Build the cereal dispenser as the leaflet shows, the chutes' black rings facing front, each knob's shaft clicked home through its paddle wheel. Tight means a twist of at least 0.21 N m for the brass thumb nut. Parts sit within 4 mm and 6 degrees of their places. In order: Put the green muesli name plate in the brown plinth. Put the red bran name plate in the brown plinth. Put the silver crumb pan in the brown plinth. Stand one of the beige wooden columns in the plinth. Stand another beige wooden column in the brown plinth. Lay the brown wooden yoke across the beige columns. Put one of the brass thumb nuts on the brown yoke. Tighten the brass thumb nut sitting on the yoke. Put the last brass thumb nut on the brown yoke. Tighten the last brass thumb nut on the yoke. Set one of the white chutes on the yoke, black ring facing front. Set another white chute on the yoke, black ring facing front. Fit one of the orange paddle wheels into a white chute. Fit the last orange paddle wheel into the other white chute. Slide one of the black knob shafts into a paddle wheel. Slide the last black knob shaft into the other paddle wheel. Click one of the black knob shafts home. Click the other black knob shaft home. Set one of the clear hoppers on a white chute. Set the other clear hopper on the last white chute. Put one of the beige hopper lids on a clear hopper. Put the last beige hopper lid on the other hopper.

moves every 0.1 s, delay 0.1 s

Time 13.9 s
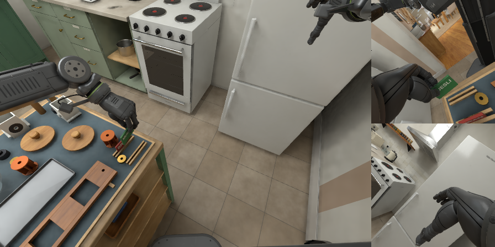C552 R578544361507587549513450586080t513490603i518589604m503590605r489590602l476588586e615513257 L455600327510600499405510528000t513467604i520456605m505456605r492465548l482465543e384550277 E498552

L485429510501478497500
L485429510501478497500e491476483
L485429511501478497500
L486428511501478498500
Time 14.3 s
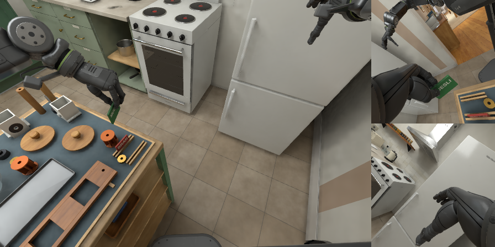C552 R578544361507587549513450586080t513490603i518589604m503590605r489590602l476588586e615513257 L450577331512599503401512504000t513467604i520456605m505456605r492465548l482465543e381543272 E498552

L485428510501478498500
L485429510501478498500
L486432509502479498500e502477495
L490451506501484498500e503481498
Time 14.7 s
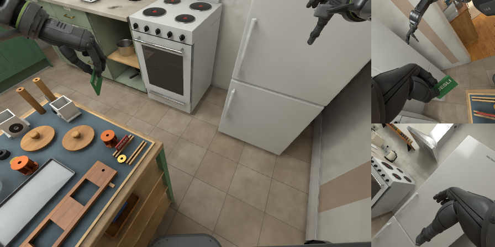C552 R578544361507587549513450586080t513490603i518589604m503590605r489590602l476588586e615513257 L446554335513599507403514480000t513467604i520456605m505456605r492465548l482465543e380536269 E498552

L495471503
Lt506466481m498517489r500499499l500499499
hold
hold
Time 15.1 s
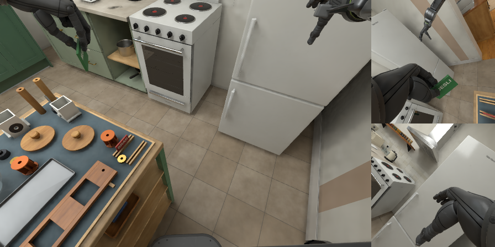C552 R578544361507587549513450586080t513490603i518589604m503590605r489590602l476588586e615513257 L444545337513599509406516470000t513467604i520456605m505456605r492465547l482465543e381533269 E498552

hold
hold
B497501499
B492502498
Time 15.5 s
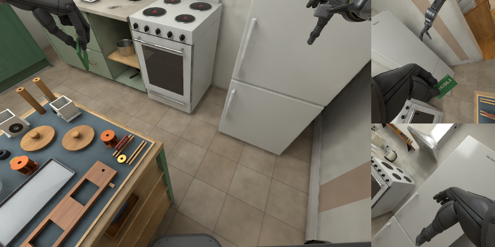C552 R578544361507587549513450586080t513490603i518589604m503590605r489590602l476588586e615513256 L444545337514599509406516470000t513467604i520456605m505456605r492464547l482464543e381533268 E498552

B487504497
B481506496
L499499496 B475507494
B470509493
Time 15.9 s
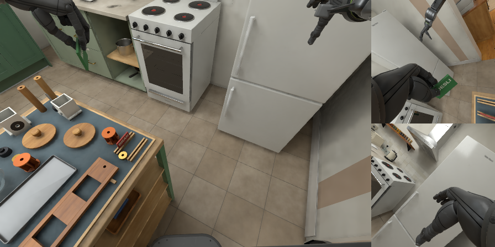C552 R578544360507587549513450586080t513490603i518589604m503590605r489590602l476588586e615514254 L444545336513599509406516470000t513467604i520456605m505456605r492464547l482464543e380533266 E498552

B466510492
B461512491
B457513490
B452514489
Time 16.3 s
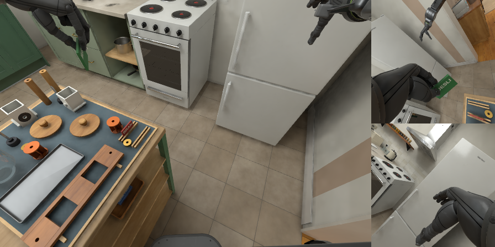C552 R578544361507587549513450586080t513490603i518589604m503590605r489590602l476588586e615513253 L444545336513599509406516470000t513467604i520456605m505456605r492464547l482464543e380533266 E498552

B448515488
B445517487
B442518486
B439519486
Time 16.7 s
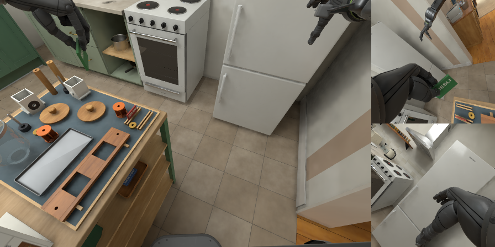C552 R578544361507587549513450586080t513490603i518589604m503590605r489590602l476588586e615514252 L444545336513599510406516470000t513467604i520456605m505456605r492464547l482464543e380533266 E498552

B436520485
B434520485
B433520484
B432521484
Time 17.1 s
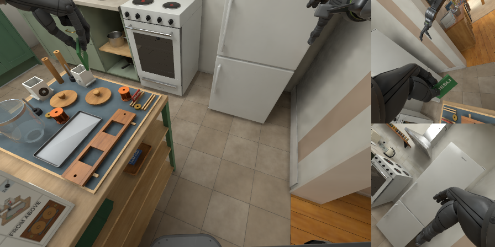C552 R578544361507587549513450586080t513490603i518589604m503590605r489590602l476588586e615513252 L444545336514599509406516470000t513467604i520456605m505456605r492464547l482464543e380533265 E498552

B431522484
B430522484
B430521484
B431521484
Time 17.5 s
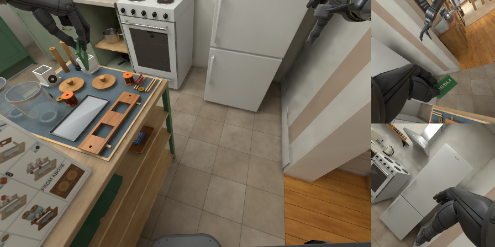C552 R578544361507587549513450586080t513490603i518589604m503590605r489590602l476588586e615513252 L444545337513599509406516470000t513467604i520456605m505456605r492464547l482464543e380533265 E498552

B433521484
B434520484
B436520485
B438519485
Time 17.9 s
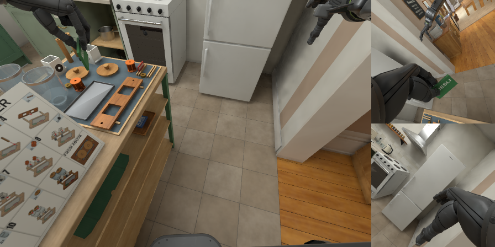C552 R578544361507587549513450586080t513490603i518589604m503590605r489590602l476588586e615513253 L444545337514599509406516470000t513467604i520456605m505456605r492464547l482464543e380533266 E498552

B440518486
B443517487
B447516488
B451515488
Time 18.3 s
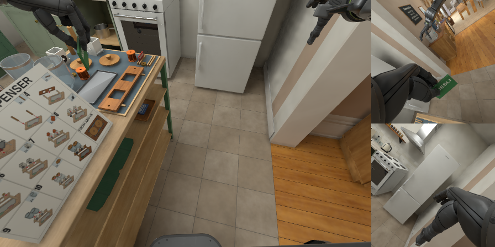C552 R578544361507587549513450586080t513490603i518589604m503590605r489590602l476588586e615513254 L444545337514599510406516470000t513467604i520456605m505456605r492464547l482464543e380533267 E498552

B455514489
B460512491
B464511492
Lt504467481 B469509493
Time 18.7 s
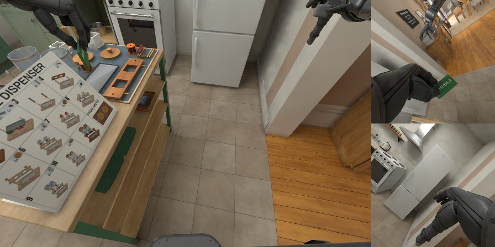C552 R578544361507587549513450586080t513490603i518589604m503590605r489590602l476588586e615513255 L444545337514599510406516470000t513467604i520456605m505456605r492464547l482464543e381533268 E498552

B474508494
B479506495
B484505496
B490503498
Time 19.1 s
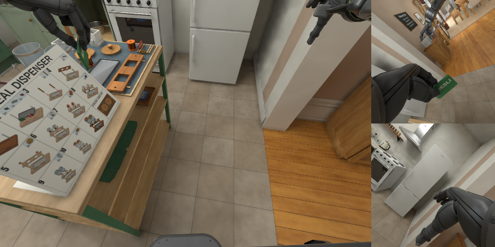C552 R578544362507587549513450586080t513490603i518589604m503590605r489590602l476588586e615513257 L444545337514599510406516470000t513467604i520456605m505456605r492464547l482464543e381533269 E498552

hold
B495505498
B487514495
B477525492
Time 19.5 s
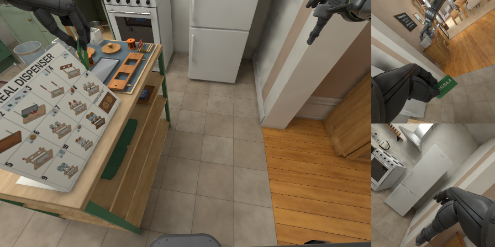C552 R578545361507587549513451586080t513490603i518589604m503590605r489590602l476588586e613513254 L444545337513599509406515470000t513467604i520456605m505456605r492464547l482464543e379533267 E498552

B469534490
B464540489
B463541489
B465537489
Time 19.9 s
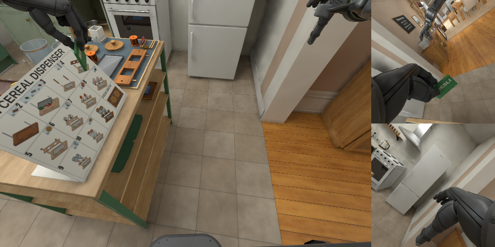C552 R577543360507586550512450586080t513490603i518589604m503590605r489590602l476588586e614513255 L443544336514599510406516470000t513467604i520456605m505456605r492464547l482464543e378533267 E498552

B472530491
B481521493
B491510497
B499505499
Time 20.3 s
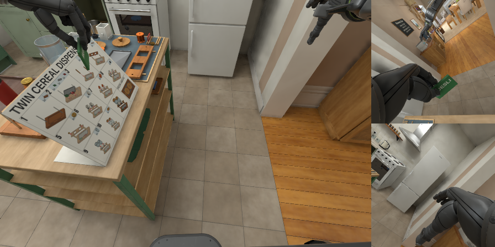C552 R578543362508587549512450586080t513490603i518589604m503590605r489590602l476588586e617514258 L444545337514599510406516470000t513467604i520456605m505456605r492464547l482464543e382533270 E498552

B502510498
B502520495
B503529493
B504538492
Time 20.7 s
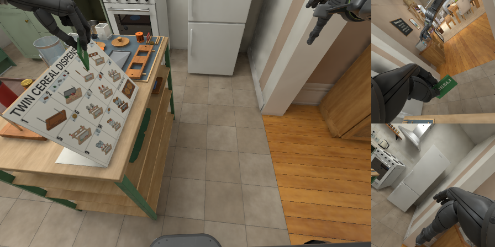C552 R577545361507587549513451586080t513490603i518589604m503590605r489590602l476588586e611513256 L443545337513599509406515470000t513467604i520456605m505456605r492464547l482464543e376533268 E498552

B504546491
B504552489
B505556487
Lm498518488 B506559486
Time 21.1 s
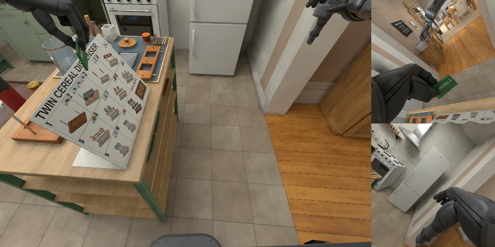C552 R578544361507587549512450586080t513490603i518589604m503590605r489590602l476588586e612513257 L444545337514599510406516470000t513467604i520456605m505456605r492464547l482464543e378533270 E498552

B507562486
B507564486
B506564486
B506563486
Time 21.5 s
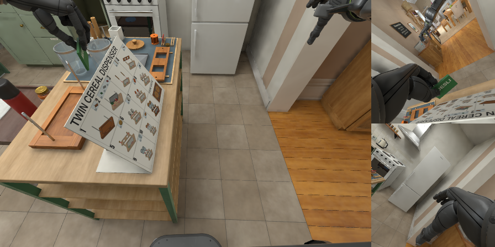C552 R578544361507587549513450586080t513490603i518589604m503590605r489590602l476588586e612513256 L444545337513599509406516470000t513467604i520456605m505456605r492464547l482464543e377533270 E498552

B506560486
B506556487
B505550489
B504544490
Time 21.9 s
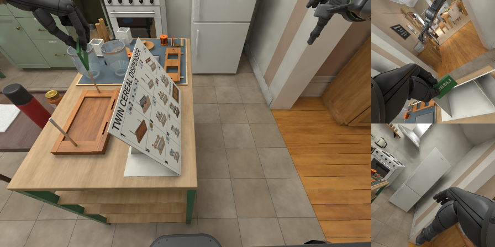C552 R578544361507587549512450586080t513490603i518589604m503590605r489590602l476588586e614513257 L444545337514599510406516470000t513467604i520456605m505456605r492464547l482464543e379533269 E498552

B503537492
B503529494
B502520495
B501511497
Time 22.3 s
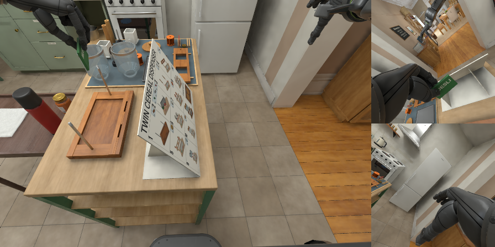C552 R578543361508587549512450586080t513490603i518589604m503590605r489590602l476588586e616514257 L444545337514599510406516470000t513467604i520456605m505456605r492464547l482464543e381533269 E498552

hold
hold
hold
hold
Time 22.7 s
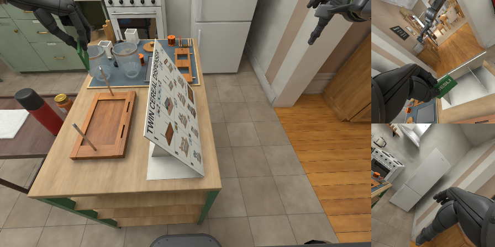C552 R578544361507587549513450586080t513490603i518589604m503590605r489590602l476588586e615513257 L444545337513599510406516470000t513467604i520456605m505456605r492464547l482464543e381533269 E498552

hold
L497521501500502500500
L497541504499505500500
L496558506499507500500
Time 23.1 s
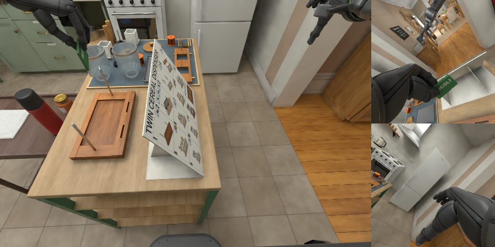C552 R578544361507587549513450586080t513490603i518589604m503590605r489590602l476588586e616513257 L444548337514599509406516471000t513467604i520456605m505456605r492464547l482464543e380535269 E498552

L496564507499508500500
L495566507499508500500e498521502
L495567506499508501500
L495567506499507501500
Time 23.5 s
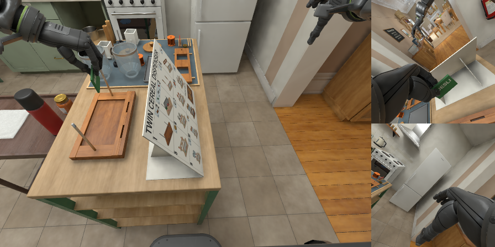C552 R578544361507587549513450586080t513490603i518589604m503590605r489590602l476588586e615513257 L442568340514599507404515479000t513467604i520456605m505456605r492464547l482464543e380543270 E498552

L495567506500507501500
L495567507500507500500
L495567507500508500500e507521513
L495567507499508500500
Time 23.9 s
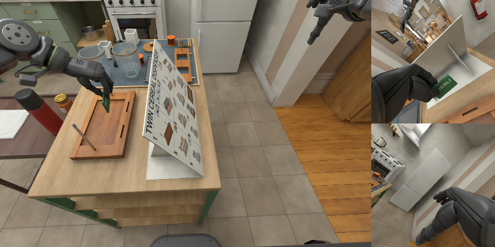C552 R578544361507587549513450586080t513490603i518589604m503590605r489590602l476588586e615513257 L441589342514599505402515487000t513467604i520456605m505456605r492464547l482464543e381550273 E498552

L495566507499508501500
L495567506499507501500
L496563506500507501500
L497546504500505501500
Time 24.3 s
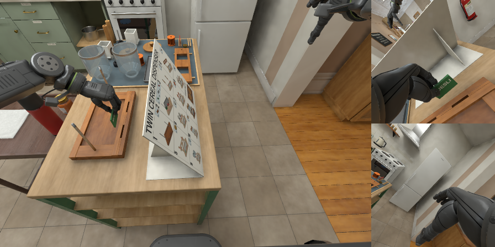C552 R578544361507587549513450586080t513490603i518589604m503590605r489590602l476588586e615513257 L439611345514599502401514495000t513467604i520456605m505456605r492464547l482464543e385558278 E498552

L498526501
hold
hold
hold
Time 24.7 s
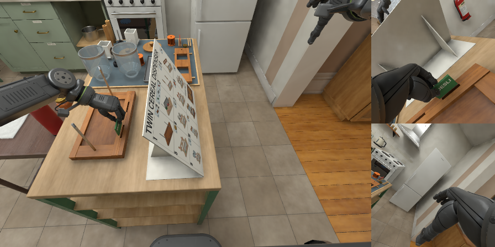C552 R578544361507587549513450586080t513490603i518589604m503590605r489590602l476588586e615513256 L438620345514599501401514498000t513467604i520456605m505456605r492464547l482464543e387561279 E498552

hold
hold
L502501500498500503500
L504502501495500507500
L506504501493501510500e513492516
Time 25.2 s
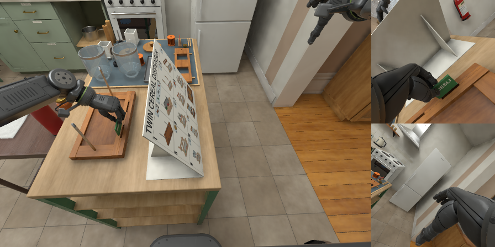C552 R578544361507587549513450586080t513490603i518589604m503590605r489590602l476588586e615513257 L439621346512599500401512498000t513467604i520456605m505456605r492464547l482464543e388561281 E498552

L506504502493501511500
L505505501494501509500
L503505500
L502504500
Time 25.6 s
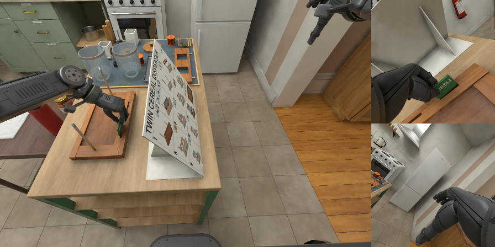C552 R578544361507587549513450586080t513490603i518589604m503590605r489590602l476588586e615513257 L440622346502600493400502499000t513467604i520456605m505456605r492464547l482464543e391559285 E498552

L501503500
L502503501
L502502501500500499500
L500503501501499495500
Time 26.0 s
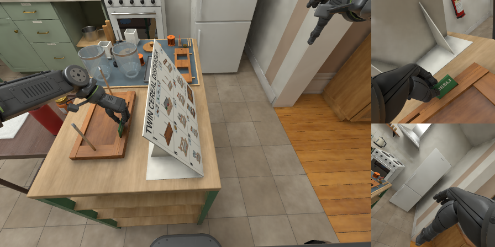C552 R578544361507587549513450586080t513490603i518589604m503590605r489590602l476588586e615513257 L441624346500600492400500499000t513467604i520456605m505456605r492464547l482464543e392560286 E498552

L496503499502499491500
L494504497504499489500
L495505496506500490500
L496506495507500493500
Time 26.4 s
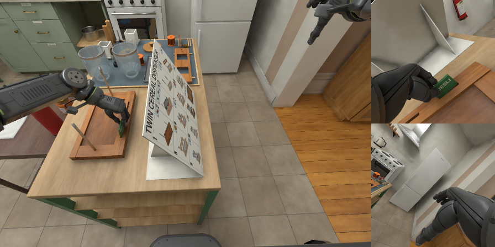C552 R578544361507587549513450586080t513490603i518589604m503590605r489590602l476588586e615513257 L440625347509599494400509498000t513467604i520456605m505456605r492464547l482464543e390563284 E498552

L498505496506500496500
L499504497
L500504497
L500504498501500500500
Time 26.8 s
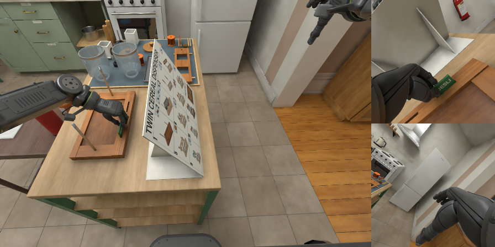C552 R578544361507587549513450586080t513490603i518589604m503590605r489590602l476588586e615513257 L439627346514599500401514499000t513467604i520456605m505456605r492464547l482464543e389564281 E498552

L500502499501500500500
L500501499
hold
hold
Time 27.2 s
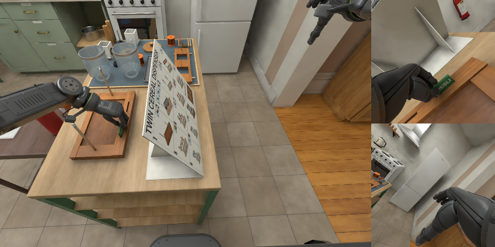C552 R578544361507587549513450586080t513490603i518589604m503590605r489590602l476588586e615513257 L439627346514599501401514499000t513467604i520456605m505456605r492464547l482464543e388564281 E498552

Lt502474487i497512494m499514491
Lt501491497i499504499m500505498
Lt500501500i499499500m500499500
Lt500501500i499499500m500499500
Lt500501500i500498500m500498500
Lt500501500i500498500m500498500
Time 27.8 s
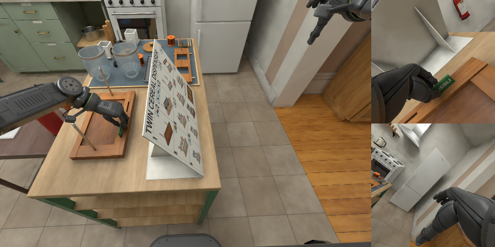C552 R578544361507587549513450586080t513490603i518589604m503590605r489590602l476588586e615513257 L439627346514599501401514499003t513470605i521454605m505454606r492464547l482464543e388564281 E498552

Lt500505500i500494500m500493500r500501501l500501501
Lt500506500i499494500m500493500r500502503l501502502
Lt500504500r500501505l501503503
Ll500501504
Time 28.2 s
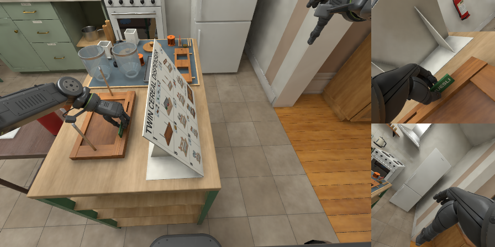C552 R578544361507587549513450586080t513490603i518589604m503590605r489590602l476588586e615513257 L439628346514599501401514499014t513475605i520448605m505447605r492466549l482466544e389564281 E498552

Lr500500502
Lr500500502l500500502
Ll501501502
Lr500500502l501501502
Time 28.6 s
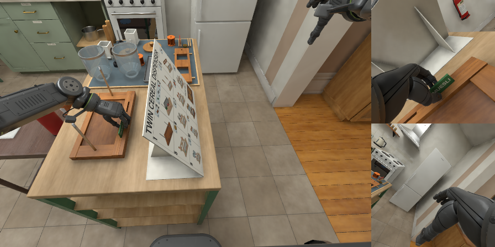C552 R578544361507587549513450586080t513490603i518589604m503590605r489590602l476588586e615513257 L439628346514599501401514499016t513475605i520447605m505446606r492466553l482467548e389564281 E498552

hold
Lr500500502
Ll500499501
hold
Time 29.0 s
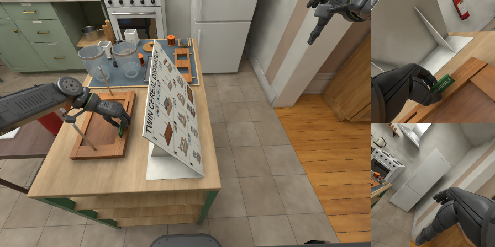C552 R578544361507587549513450586080t513490603i518589604m503590605r489590602l476588586e615513257 L439628346514599501401514499016t513475605i520447605m505446606r492466555l482468549e389564281 E498552

hold
hold
hold
hold
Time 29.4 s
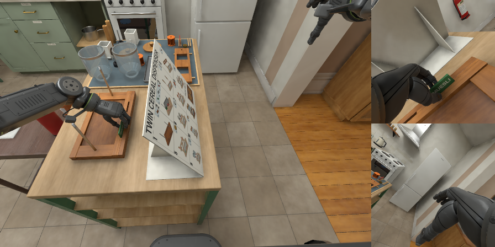C552 R578544361507587549513450586080t513490603i518589604m503590605r489590602l476588586e615513257 L439628346514599501401514499016t513475605i520447605m505446606r492466555l482467550e389564281 E498552

hold
hold
hold
L499485499
